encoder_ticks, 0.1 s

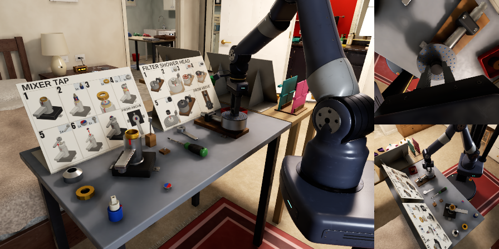R joints 59 38 88 0 55 101, 294 -392 907, 1 0 -100, 33 -95 0, 29. Torso joints 480. Base. Camera 384 622 1271, 10 -91 -40, -99 -11 1
2724,2475,3044,2053,2673,3201,29,480,0,0,2048

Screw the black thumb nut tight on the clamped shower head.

2725,2475,3044,2052,2671,3530,20,480,0,0,2048
